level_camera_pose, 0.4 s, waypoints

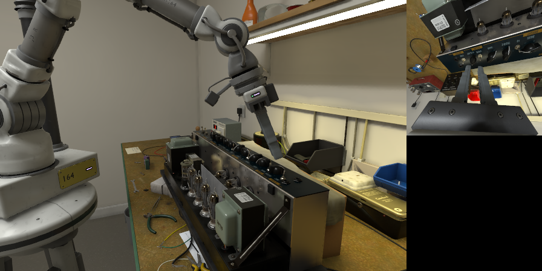R 147 153 491, 37 93 -7, 8 4 100, 17. Camera 404, -1 23 97, 100 3 0
R537538373537593493508504600017

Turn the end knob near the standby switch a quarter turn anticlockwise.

R529532390566574490487525596017
